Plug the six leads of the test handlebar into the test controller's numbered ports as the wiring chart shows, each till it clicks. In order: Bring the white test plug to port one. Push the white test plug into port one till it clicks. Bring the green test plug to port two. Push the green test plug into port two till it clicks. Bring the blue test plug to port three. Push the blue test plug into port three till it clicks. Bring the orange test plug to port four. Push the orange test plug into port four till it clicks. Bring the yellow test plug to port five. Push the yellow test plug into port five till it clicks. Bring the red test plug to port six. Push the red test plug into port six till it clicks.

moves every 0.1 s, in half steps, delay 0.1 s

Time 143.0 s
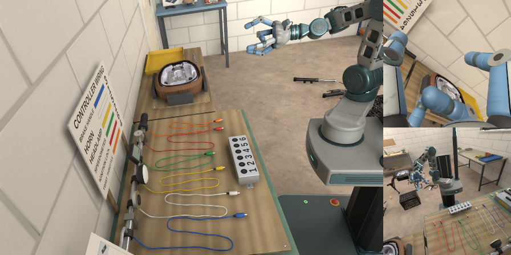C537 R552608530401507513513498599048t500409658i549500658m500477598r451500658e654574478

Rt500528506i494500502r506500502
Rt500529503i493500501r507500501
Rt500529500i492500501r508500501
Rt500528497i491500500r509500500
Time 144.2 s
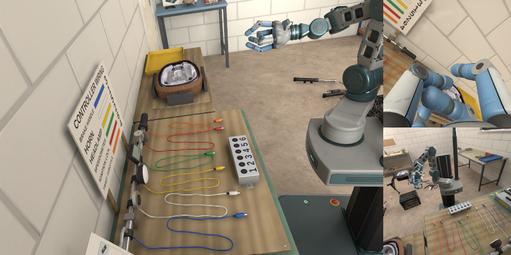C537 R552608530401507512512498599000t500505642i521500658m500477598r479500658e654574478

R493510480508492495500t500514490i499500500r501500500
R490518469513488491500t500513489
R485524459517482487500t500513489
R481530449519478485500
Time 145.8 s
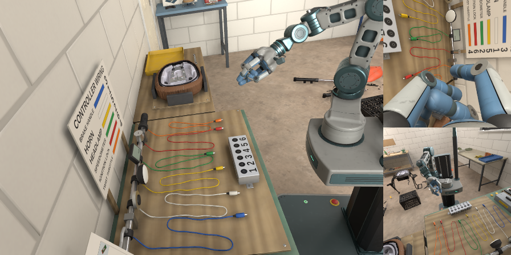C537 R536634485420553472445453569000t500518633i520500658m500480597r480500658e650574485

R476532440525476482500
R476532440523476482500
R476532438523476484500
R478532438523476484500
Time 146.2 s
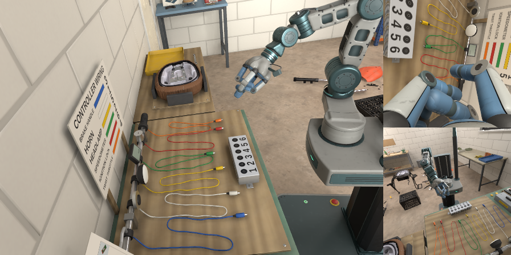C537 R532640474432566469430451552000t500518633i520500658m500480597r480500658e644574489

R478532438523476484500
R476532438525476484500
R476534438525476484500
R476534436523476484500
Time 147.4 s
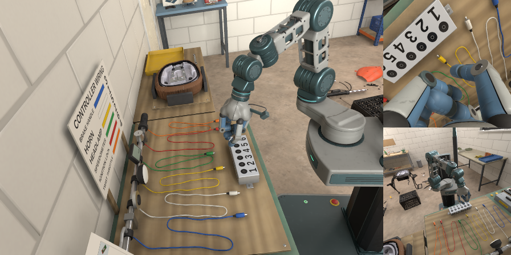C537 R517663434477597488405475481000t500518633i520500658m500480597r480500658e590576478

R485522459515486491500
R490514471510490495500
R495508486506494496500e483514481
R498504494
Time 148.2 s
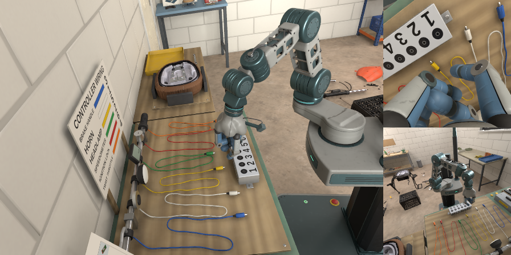C537 R515667427484599495405483472000t500518633i520500658m500480597r480500658e581580470

R492522467503510492500
R489530453503514490500
R488540441503518488500
R486542437501520486500
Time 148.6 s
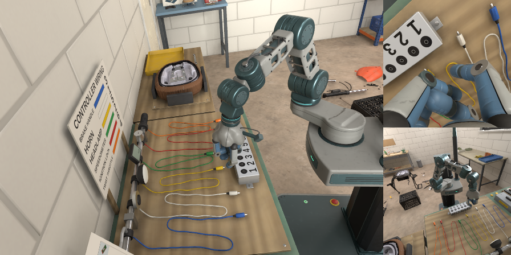C537 R513673418491600498402491481000t500518633i520500658m500480597r480500658e572584461

R486540441501520488500
R490536447503518490500
R493528461501512492500
R496518476500508494500
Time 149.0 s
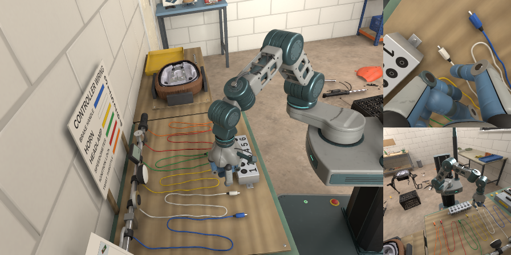C537 R511681407499600500400499494000t500518633i520500658m500480597r480500658e562590451

R497508490
hold
hold
hold
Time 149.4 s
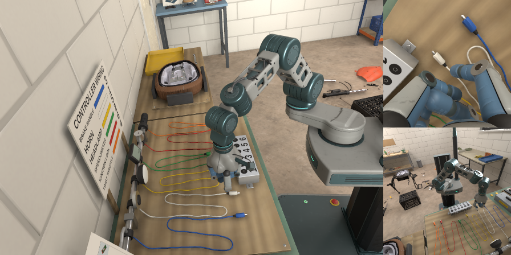C537 R511682405500600500400500495000t500518633i520500658m500480597r480500658e561591450

R504508500500502500500
R506518500500504500500
R510530503500508500500
R514540505500510500500
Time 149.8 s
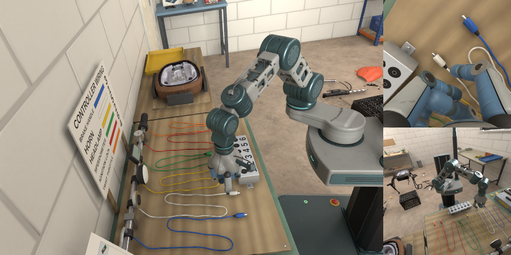C537 R512686405500600500400500499000t500518633i520500658m500480597r480500658e561592449

R516544505498510500500
R514540505498508502500
R510530503
R508520501500502500500
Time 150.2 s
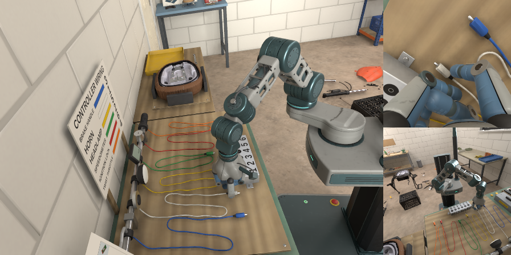C537 R515694406500600500400500504000t500518633i520500658m500480597r480500658e561593449

R504514500
R502510500
hold
hold
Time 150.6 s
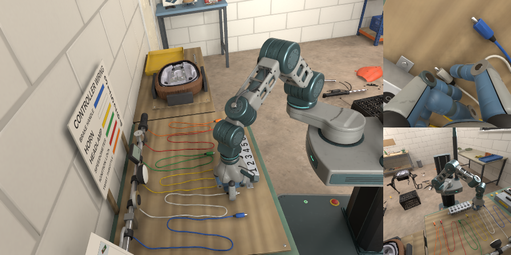C537 R515696406500600500400500505000t500518633i520500657m500480597r480500657e560594448

R500500500
R500498500
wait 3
Ri494500500r506500500
hold
Ri494500500r506500500
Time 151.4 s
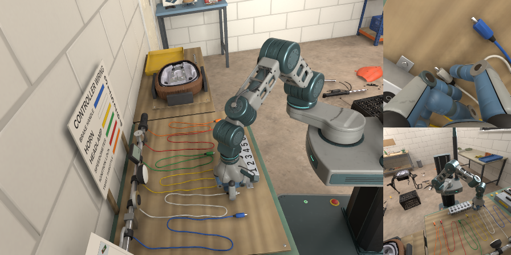C537 R515695406500600500400500505000t500518633i516500658m500480597r483500658e561593449

Ri495500500r505500500
Ri494500500r507500500
Ri493500499
Ri492500498r508500498
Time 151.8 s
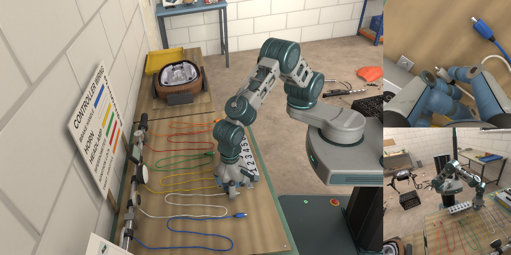C537 R515695406500600500400500505000t500518633i515500659m500480597r485500659e561593449

Ri489500496r511500495
R500502500i487500493
Ri489500494r510500495
hold
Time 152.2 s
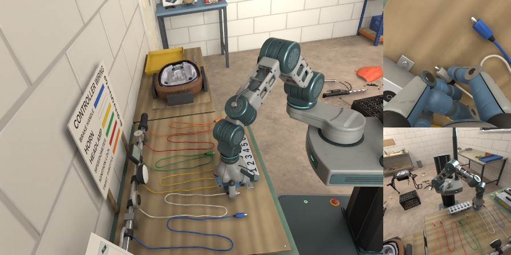C537 R515695406500600500400500505000t500518633i513500659m500480597r485500660e561593449

hold
R500498500
R500494500
R500486500
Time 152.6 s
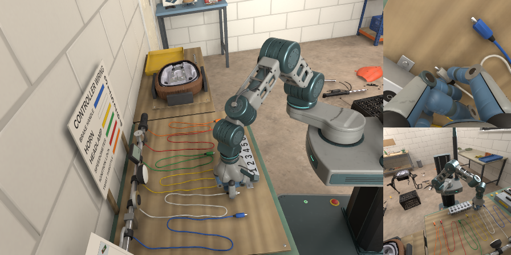C537 R515695406500600500400500505000t500518633i513500659m500480597r485500660e561593449

R500478500
R500472500
R500474500e507496509
R500484500e506502506
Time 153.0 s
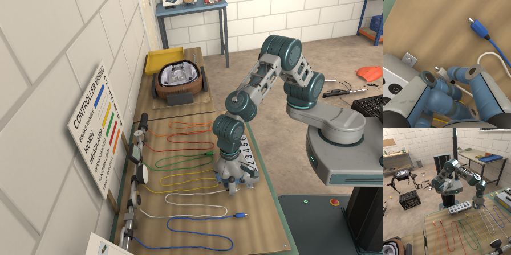C537 R515690406500600500400500505000t500518633i513500659m500480597r485500660e562592450

hold
hold
hold
R502488500500498500500
R506476500500492500500
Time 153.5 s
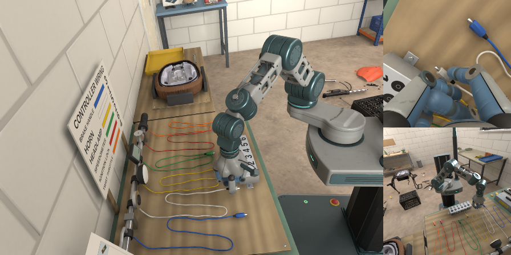C537 R515689406500600500400500504000t500518633i513500659m500480597r485500660e563592451

R510458501500486500500
R516446505500482500500
R515446519500478500500
R513454539500474500500
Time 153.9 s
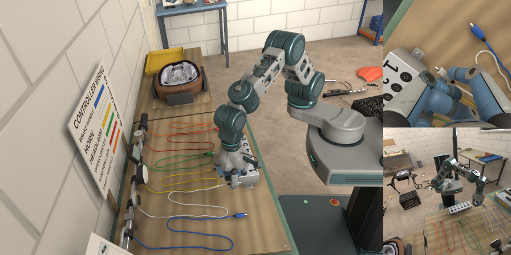C537 R517681406500600499400500496000t500518633i513500659m500480597r485500660e566588453

R510472567502474500500
R508486587502474500500
R507496599500474498500
R505500603500474498500
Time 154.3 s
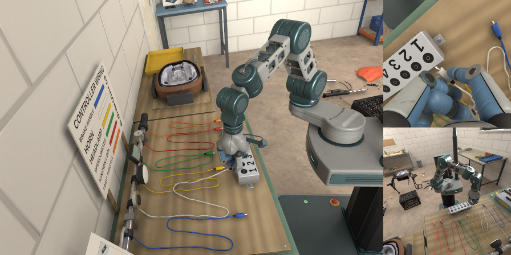C537 R520674422499600500403499475000t500518633i513500659m500480597r485500660e574583465

R505502605500476498500
R505500603500476500500
R509500603502476500500
R515502599502474500500
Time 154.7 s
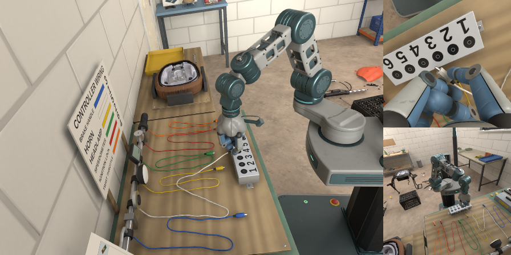C537 R521674441500600499409499459000t500518633i513500659m500480597r485500660e579580474

R526506592500474500500
R536508587500474500500
R547510577502476500500
R552512568502476498500
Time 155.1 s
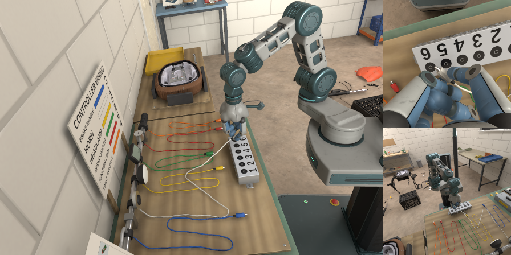C537 R528676463499600499419499441000t500518633i513500659m500480597r485500660e590577484

R543520551502476498500
R532526534500478500500
R517524517500484500500
R510518507500490500500
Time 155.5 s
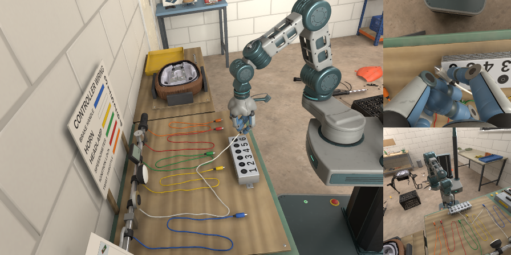C537 R536680472500600499430499428000t500518633i513500659m500480597r485500660e595577487

R502510500
hold
R500500500
hold
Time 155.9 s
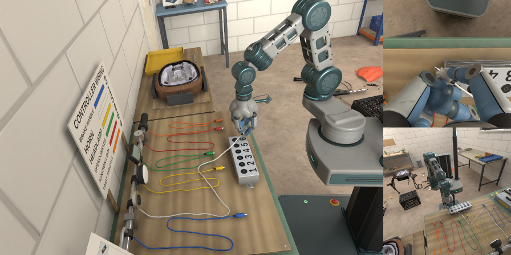C537 R537682473500600499432499426000t500518633i513500659m500480597r485500660e595577487

hold
R500504500
R500508498502498500500
R500512498504498498500e492508493
R500512498506500494500e487510491
R498510498513500487500
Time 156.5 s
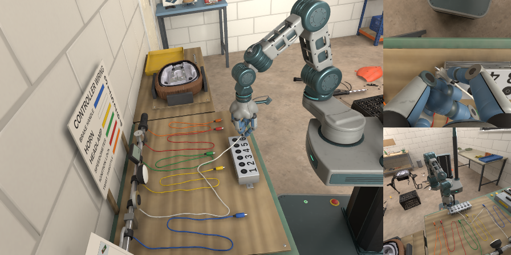C537 R537684473500600501433501426000t500518633i513500659m500480597r485500660e594577486

R496504496521500481500
R494504496526500478500
R496504496528500476500
R496504496530500476500
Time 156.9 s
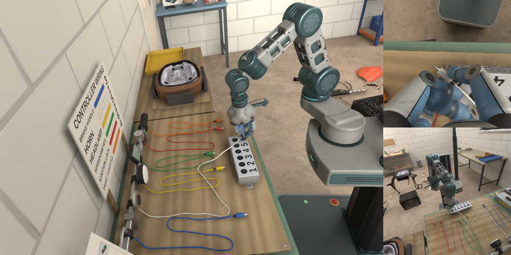C537 R536685472514598516434521428000t500518633i513500659m500480597r485500660e582581479

R496504496530500476500
R496506496528500476500
R498506498526500476500
R498508496519500483500
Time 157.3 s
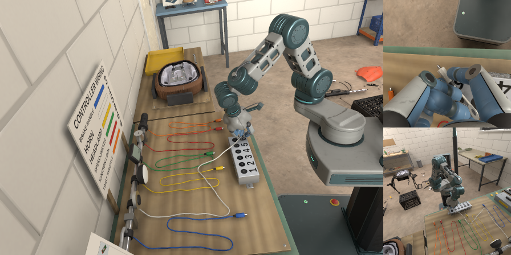C537 R536685472531589534440546434000t500518633i513500659m500480597r485500660e568586468

R500510498513500491500
R500512500
R500512500i499500499r504500497
R500512502i498500498r505500496
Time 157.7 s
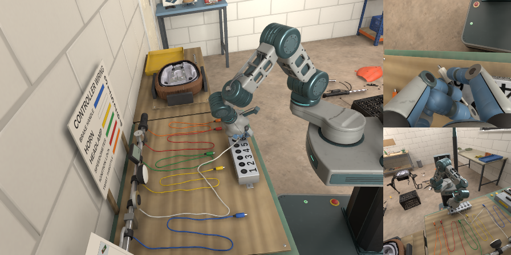C537 R536685472537584540443554438000t500518633i512500658m500480597r484500660e564588464

Rr507500496
Ri495500497r511500495
Ri493500497r514500493
Ri491500497
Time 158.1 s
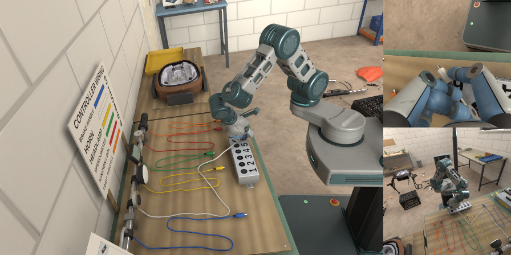C537 R536686472537584540444554438000t500518633i514500658m500480597r485500659e564588464

R500502500i491500498r514500493
R500496500i492500499
R500494500i491500498
Ri489500495
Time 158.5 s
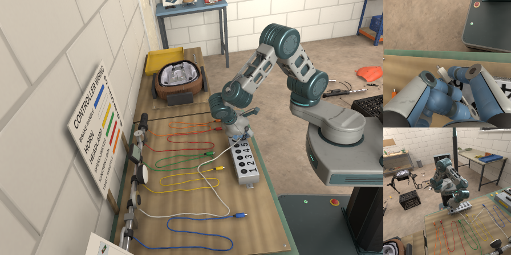C537 R536686472537584540444554438000t500518633i516500661m500480597r487500658e564588464

R500498500i487500494
Ri488500494
hold
Ri492500496r507500498
Ri489500495r509500498
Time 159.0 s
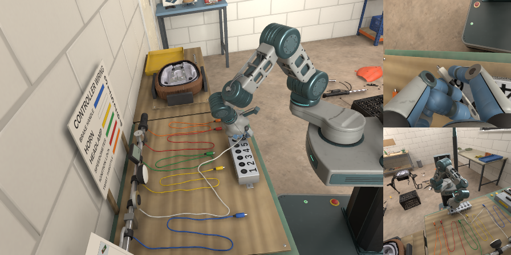C537 R536685472536584540444554438000t500518633i516500661m500480597r487500658e564588464

hold
Ri490500495r511500496
Rr514500493
hold
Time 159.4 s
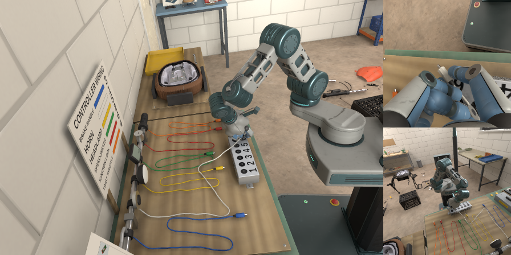C537 R536685472536584540444554438000t500518633i516500660m500480597r486500660e564588464

hold
hold
hold
hold
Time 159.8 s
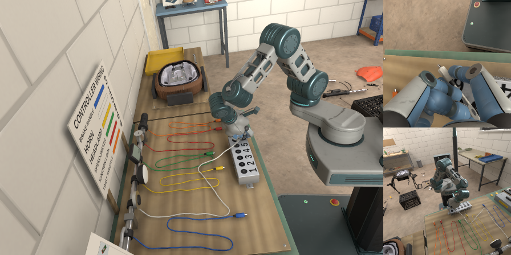C537 R536685472536584540444554438000t500518633i516500660m500480597r487500659e564588464

R500496500
R500490500
R498480502496498502500
R496468502488494503500
R494454502475490508500
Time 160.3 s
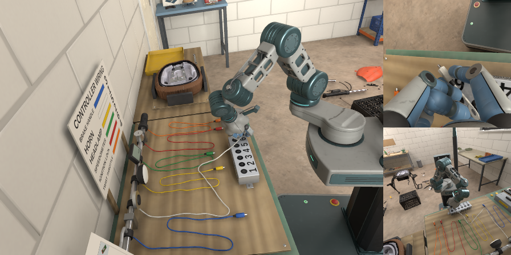C537 R536682472535585539444552436000t500518633i516500660m500480597r487500659e567585466

R492450497463486512500
R491456485455484515500
R490466469453482517500
R493480453451480517500
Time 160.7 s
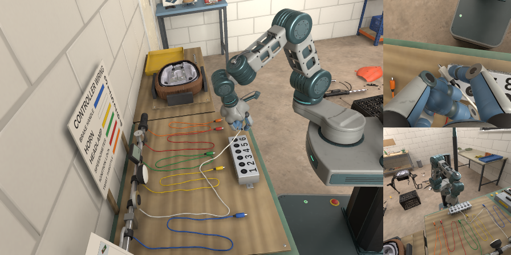C537 R533673469523596518448528419000t500518633i516500660m500480597r488500659e581579479

R494492443449480517500
R494498439447482516500
R494498437447482516500
R494498437447482516500
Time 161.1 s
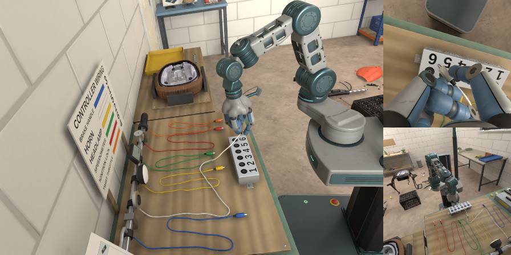C537 R532672456510599486459492409000t500518633i516500660m500480597r488500659e587578486

R492500437447480516500e494516526
R492502437447480516500
R494502437447480516500
R492506437447482516500
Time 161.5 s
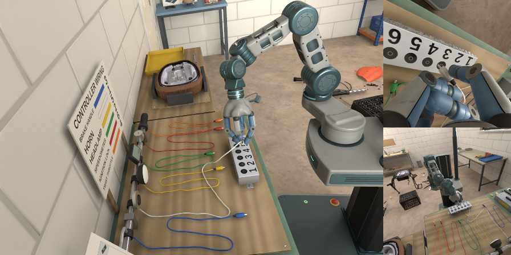C537 R530671442503588453476455414000t500518633i516500660m500480597r488500659e585581490

R492510439447482516500
R496520448449482517500
R499528456451482515500
R500532468459486511500
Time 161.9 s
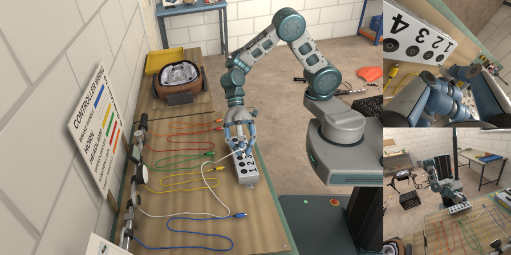C537 R529673430502567426494426433000t500518633i516500660m500480597r488500659e573589493

R499532478469490510500
R501524486
R501514492494498502500
R502506496
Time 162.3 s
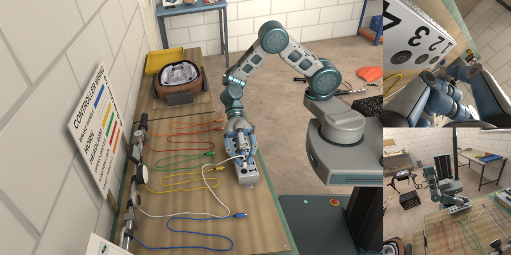C537 R529678425504553415502415447000t500518633i516500660m500480597r488500659e566597495

R500502498498500500500
hold
hold
hold
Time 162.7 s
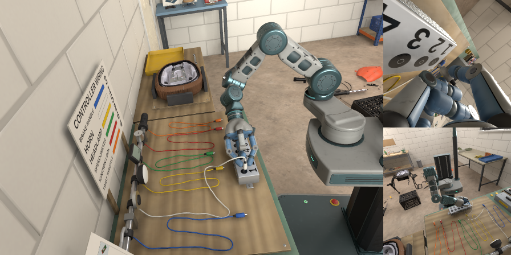C537 R529679425504552415502415448000t500518633i516500660m500480597r488500659e566597495

hold
R498504502
R494506502
R494506500
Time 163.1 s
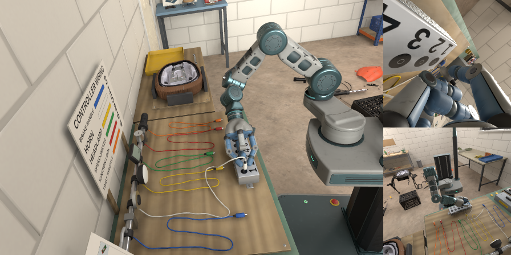C537 R528679425504552415502415448000t500518633i516500660m500480597r488500659e565598495

R498506500498500502500
R500508500
R500508502500500500500
R500508500
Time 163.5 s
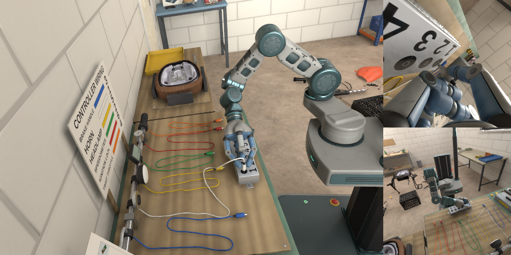C537 R528681425504551414503414449000t500518633i516500660m500480597r488500659e564599495

R500508500
R500508500
R500510500
R500508498
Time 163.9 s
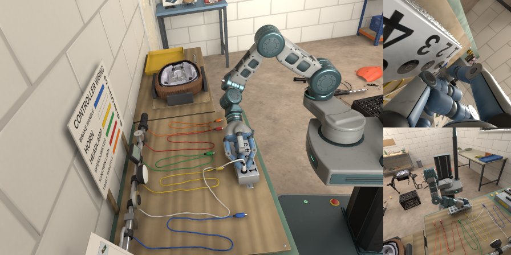C537 R528682425504551414503414449000t500518633i517500660m500480597r488500659e563599495

R500508496
hold
R500506496
hold
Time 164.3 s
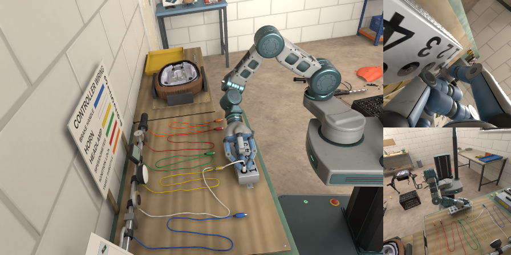C537 R528682425504551414503414449000t500518633i517500660m500480597r489500659e563600495

hold
R500504498
Ri500500501r494500500
Ri499500500
